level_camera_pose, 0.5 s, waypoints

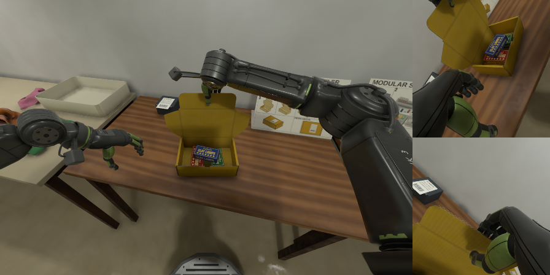R 7 299 508, -1 97 26, 0 -26 97, 29, tips 15 25 124, 21 69 125, 4 69 125, -12 70 122, -27 72 109. L -258 405 304, 0 100 1, -71 1 -71, 69, tips 15 -5 125, 21 -89 125, 5 -89 125, -13 -89 122, -26 -87 110. Base. Head 0 45. Camera 587, 0 71 71, 100 0 0
R502575377499597526500474597029t500500500i500500500m500500500r500500500l500500500 L435601326500600501429501429069t500500500i500500500m500500500r500500500l500500500 B500500500 E500500

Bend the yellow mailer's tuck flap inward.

R502575377499597526500474597018t500505500i500493500m500492500r500491500l500490500 Lt500501500l498496499
